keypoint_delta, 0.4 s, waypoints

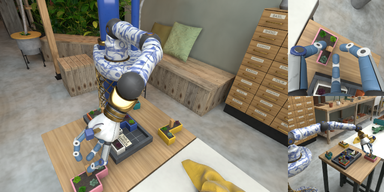R -144 428 286, -48 79 -38, -61 0 79, 30, tips 0 -33 146, 16 9 146, -16 9 147. Base. Camera 522, 3 57 82, 100 -5 0

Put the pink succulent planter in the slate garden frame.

R500527499493500510508500491t500507500i495497500m507497500 B500500500
